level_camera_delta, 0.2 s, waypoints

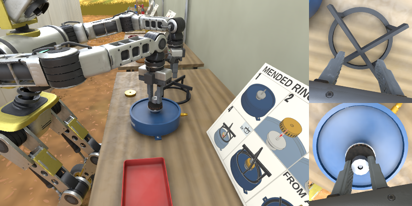R 0 352 618, 0 100 0, 84 0 -54, 27. L 88 335 835, 0 100 0, -9 0 100, 56. Base. Camera 458, 0 51 86, 100 1 0

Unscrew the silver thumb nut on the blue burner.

R500500501500443500474 L500500500500500500500 B500500500
